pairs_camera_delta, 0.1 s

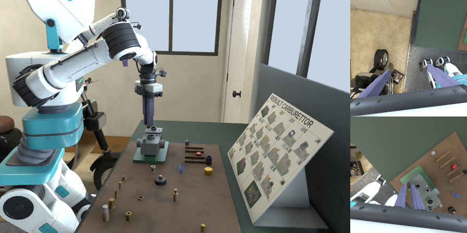R -111 24 1051, -2 95 30, 65 24 -72, 14. L -282 -302 1424, -2 96 29, 22 29 -93, 128. Base. Camera 455, 2 -96 -29

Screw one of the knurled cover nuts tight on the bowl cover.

R: position x=+0 y=-1 z=-1 rotation rx=-0.9 ry=+24.8 rz=+7.7 grip=-14 | L: position x=+0 y=+0 z=+0 | base forward=+0 left=+0 turn_left=+0.0
